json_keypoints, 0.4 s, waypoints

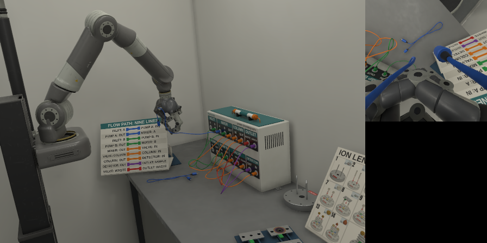R 576 121 240, 6 12 -99, -56 83 7, 0, tips 0 -21 168, 30 -49 54, 0 -8 177, -30 -50 53. Base. Camera 29 -1414 689, 36 90 -25, 91 -40 -11
{"arm": {"points": [568.4, 105.7, 359.3, 581.3, 112.3, 239.7, 570.1, 128.8, 241.1], "thumb": [0.0, -21.0, 167.8], "index": [30.3, -48.9, 54.5], "middle": [0.0, -8.1, 176.9], "ring": [-30.3, -50.1, 53.5]}, "base": [0.0, 0.0, 0.000]}

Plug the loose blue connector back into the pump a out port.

{"arm": {"points": [513.9, 98.0, 331.3, 497.0, 116.4, 213.5, 481.2, 127.3, 219.2], "thumb": [0.0, -7.1, 165.8], "index": [30.3, -15.0, 27.9], "middle": [0.0, -4.9, 28.2], "ring": [-30.3, -12.5, 24.8]}, "base": [-0.2, 0.0, 0.000]}
